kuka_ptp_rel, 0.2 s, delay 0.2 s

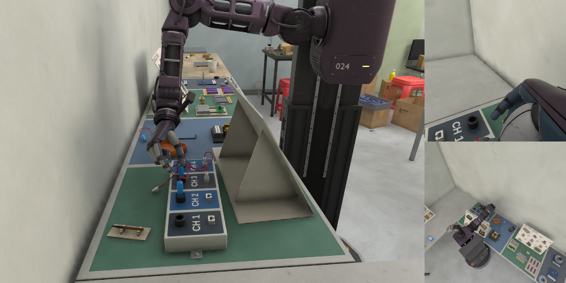R joints 2 104 -59 101 88 26 61, 384 -465 129, 45 51 -73, 80 -60 7, 15, tips 12 19 105, 12 58 105, 5 37 62, -8 34 55, -18 33 50. Torso joints 688. Base. Camera 977 -340 460, -91 -6 -41, -6 100 0

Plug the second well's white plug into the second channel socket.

PTP_REL {A1 -0.05, A2 0.04, A3 0.11, A4 -0.16, A5 -0.32, A6 -0.04, A7 0.41}
GRIP(14.7)
